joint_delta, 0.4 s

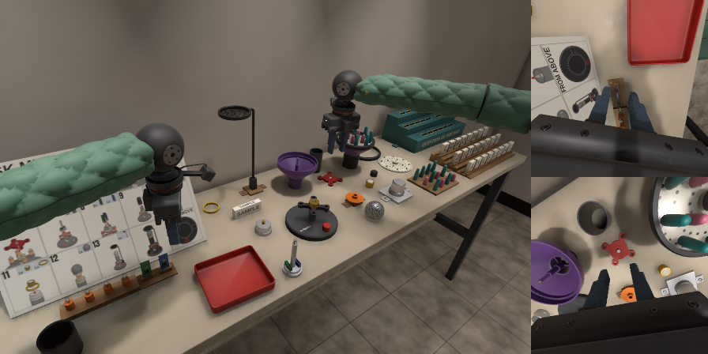R joints 107 40 -104 84 -77 87 -141, 897 -253 124, 0 0 -100, 6 -100 0, 33. L joints 108 62 -100 122 100 -90 -36, 640 286 117, 0 -1 -100, -100 10 0, 29. Torso joints 463. Camera 104 273 587, 80 -28 -54, -31 -95 4

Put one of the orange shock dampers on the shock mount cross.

R499499500498500500499500 L503607470503468491773500
